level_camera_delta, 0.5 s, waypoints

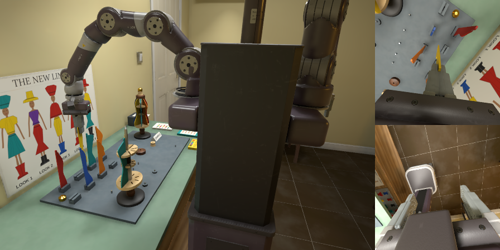R 533 271 907, 0 100 0, 96 0 -26, 94. L -444 365 884, 0 100 0, -100 0 -7, 3. Base. Camera 621, 1 35 94, 100 -2 0

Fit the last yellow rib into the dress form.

R500500500500500500500 L562438466499436499497
